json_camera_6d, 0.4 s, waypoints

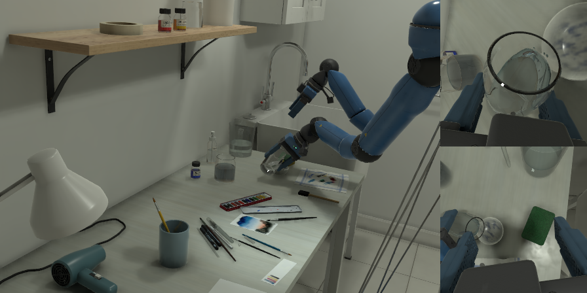R 297 -145 2003, -59 73 34, 17 -30 94, 94. L 210 58 1922, -73 60 33, 67 72 18, 63. Camera 716, 6 -95 -31
{"right": {"position": [0.297, -0.145, 2.003], "rotation": [-0.789, -0.613, -0.049, 0.172, -0.297, 0.939], "gripper": 0.094}, "left": {"position": [0.210, 0.058, 1.922], "rotation": [0.125, -0.353, 0.927, 0.668, 0.721, 0.185], "gripper": 0.063}}

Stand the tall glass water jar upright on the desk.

{"right": {"position": [0.298, -0.145, 2.002], "rotation": [-0.789, -0.613, -0.049, 0.172, -0.297, 0.939], "gripper": 0.094}, "left": {"position": [0.210, 0.058, 1.922], "rotation": [0.123, -0.313, 0.942, 0.648, 0.744, 0.163], "gripper": 0.054}}
